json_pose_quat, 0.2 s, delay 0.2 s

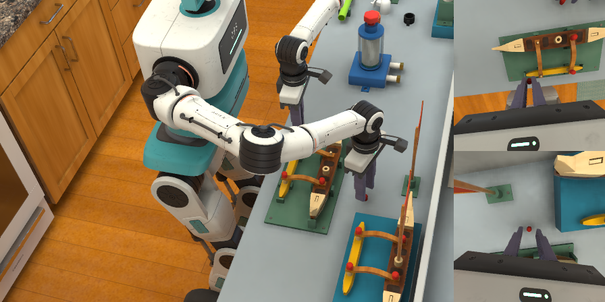R 501 -160 38, 0 0 -100, -31 -95 0, 36. L 302 -28 108, 0 1 -100, -2 -100 -1, 13. Base. Camera 661 -1246 1368, -30 62 -72, 95 30 -14
{"right": {"position": [0.501, -0.160, 0.038], "rotation": [0.002, 0.988, -0.157, 0.001], "gripper": 0.036}, "left": {"position": [0.302, -0.028, 0.108], "rotation": [0.006, -1.000, 0.010, 0.000], "gripper": 0.013}, "base": [0.000, 0.000, 0.000]}

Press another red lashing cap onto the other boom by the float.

{"left": {"position": [0.296, -0.063, 0.091], "rotation": [0.000, -1.000, 0.013, 0.002], "gripper": 0.000}}
